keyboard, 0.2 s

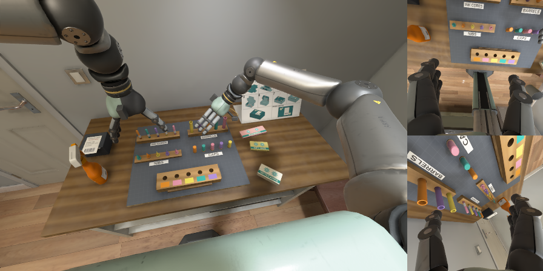R 8 503 489, -61 78 -13, -27 -36 -89, 126, tips 0 -75 145, 23 74 147, 0 74 147, -23 74 147. L -201 353 305, 0 100 0, 98 0 17, 126, tips 0 76 145, 23 -74 147, 0 -74 147, -23 -74 147. Base. Camera 712, 0 78 63, 100 0 0

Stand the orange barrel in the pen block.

R> a2 r3 w8 i3 q3 l4
